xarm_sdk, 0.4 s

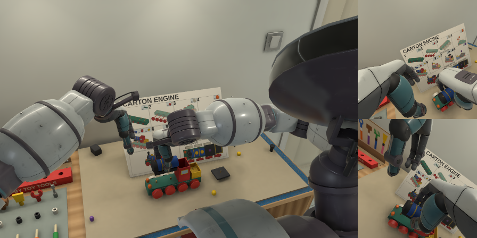R 635 123 148, 0 -1 -100, 100 3 0, 35, tips 22 28 153, 33 84 154, 9 83 155. L 669 233 237, -19 -23 -96, -98 12 16, 68, tips 21 -13 153, 34 -102 155, 9 -102 154. Base. Camera -66 326 822, 78 -28 -56, -33 -94 2
right.set_servo_cartesian([634.9, 123.3, 148.5, 179.7, 0.3, 91.5])
right.set_gripper_position(252)
right.move_thumb(21.6, 27.8, 153.2)
right.move_index(33.3, 83.8, 154.3)
right.move_middle(8.7, 83.1, 154.6)
left.set_servo_cartesian([669.4, 232.5, 237.2, 170.2, -14.1, -94.3])
left.set_gripper_position(486)
left.move_thumb(21.2, -13.2, 153.4)
left.move_index(33.9, -101.5, 154.7)
left.move_middle(9.4, -101.8, 154.1)
base.move(0.0, 0.0, 0.0)

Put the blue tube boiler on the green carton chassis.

right.set_servo_cartesian([642.2, 125.3, 146.3, 180.7, -0.1, 92.1])
right.set_gripper_position(146)
right.move_thumb(21.7, 36.7, 151.1)
right.move_index(32.8, 79.5, 153.4)
right.move_middle(9.3, 78.9, 152.9)
left.set_servo_cartesian([669.5, 232.5, 237.2, 170.2, -14.2, -94.3])
left.set_gripper_position(485)
left.move_thumb(21.0, -13.4, 153.4)
left.move_index(33.9, -101.7, 154.7)
left.move_middle(9.3, -101.5, 154.1)
